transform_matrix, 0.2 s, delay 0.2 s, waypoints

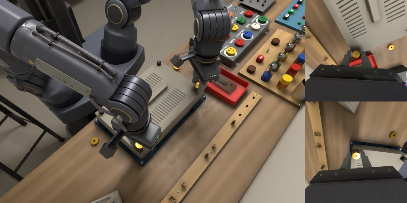R 472 -139 81, 0 0 -100, -98 -21 0, 31. L 473 131 82, 0 0 -100, -86 50 0, 31. Base. Camera 664 -270 639, -39 39 -84, 74 67 -3
right matrix: 0.209 -0.978 -0.004 0.472 -0.978 -0.209 0.003 -0.139 -0.004 0.003 -1.000 0.081; gripper: 0.031
left matrix: -0.504 -0.864 -0.002 0.473 -0.864 0.504 0.001 0.131 0.000 0.002 -1.000 0.082; gripper: 0.031
base: 0.000 0.000 0.000

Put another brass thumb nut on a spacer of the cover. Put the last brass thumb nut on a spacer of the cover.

right matrix: 0.531 -0.847 0.000 0.451 -0.847 -0.531 0.002 -0.145 -0.002 -0.002 -1.000 0.101; gripper: 0.032
left matrix: -0.204 -0.979 -0.004 0.453 -0.979 0.204 -0.002 0.139 0.002 0.004 -1.000 0.102
